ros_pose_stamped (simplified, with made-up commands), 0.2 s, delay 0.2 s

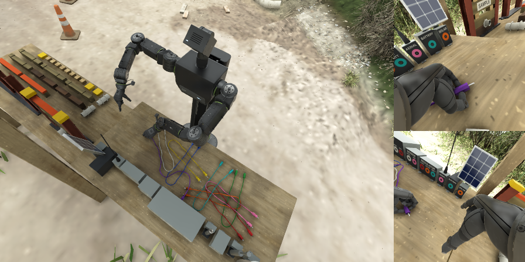R 393 -350 171, -2 26 -97, 100 9 0, 61, tips 13 -11 103, 13 89 104, 5 37 63, -8 34 56, -18 32 50. L 405 -168 0, -12 -34 -93, -94 34 0, 6, tips 14 -24 91, 15 -49 93, 5 -36 63, -8 -34 55, -18 -32 50. Base. Camera 838 416 1182, -48 -23 -85, -56 83 9
right_pose: {position: {x: 0.3926, y: -0.3497, z: 0.1714}, orientation: {x: -0.667, y: -0.733, z: -0.089, w: 0.098}}
right_gripper: {position: 0.0607}
right_thumb: {thumb_x: 0.0127, thumb_y: -0.0106, thumb_z: 0.1032}
right_index: {index_x: 0.0128, index_y: 0.0888, index_z: 0.1039}
right_middle: {middle_x: 0.0047, middle_y: 0.0365, middle_z: 0.0626}
right_ring: {ring_x: -0.0085, ring_y: 0.0340, ring_z: 0.0558}
right_little: {little_x: -0.0177, little_y: 0.0324, little_z: 0.0502}
left_pose: {position: {x: 0.4047, y: -0.1679, z: 0.0004}, orientation: {x: 0.563, y: -0.806, z: 0.106, w: 0.149}}
left_gripper: {position: 0.0061}
left_thumb: {thumb_x: 0.0143, thumb_y: -0.0241, thumb_z: 0.0910}
left_index: {index_x: 0.0150, index_y: -0.0491, index_z: 0.0928}
left_middle: {middle_x: 0.0054, middle_y: -0.0365, middle_z: 0.0629}
left_ring: {ring_x: -0.0084, ring_y: -0.0336, ring_z: 0.0553}
left_little: {little_x: -0.0182, little_y: -0.0323, little_z: 0.0497}
base: {forward: 0.0000, left: 0.0000, turn_left: 0.000}

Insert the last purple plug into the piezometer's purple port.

right_pose: {position: {x: 0.3926, y: -0.3499, z: 0.1713}, orientation: {x: -0.667, y: -0.733, z: -0.089, w: 0.097}}
right_gripper: {position: 0.0604}
right_thumb: {thumb_x: 0.0125, thumb_y: -0.0103, thumb_z: 0.1033}
right_index: {index_x: 0.0128, index_y: 0.0889, index_z: 0.1042}
right_middle: {middle_x: 0.0047, middle_y: 0.0365, middle_z: 0.0625}
right_ring: {ring_x: -0.0086, ring_y: 0.0333, ring_z: 0.0554}
right_little: {little_x: -0.0175, little_y: 0.0324, little_z: 0.0502}
left_pose: {position: {x: 0.4047, y: -0.1679, z: 0.0003}, orientation: {x: 0.563, y: -0.806, z: 0.105, w: 0.149}}
left_gripper: {position: 0.0000}
left_thumb: {thumb_x: 0.0172, thumb_y: -0.0479, thumb_z: 0.0772}
left_index: {index_x: 0.0203, index_y: -0.0280, index_z: 0.0755}
left_middle: {middle_x: 0.0054, middle_y: -0.0365, middle_z: 0.0586}
left_ring: {ring_x: -0.0084, ring_y: -0.0336, ring_z: 0.0519}
left_little: {little_x: -0.0172, little_y: -0.0323, little_z: 0.0477}
base: {forward: 0.0001, left: 0.0000, turn_left: 0.000}
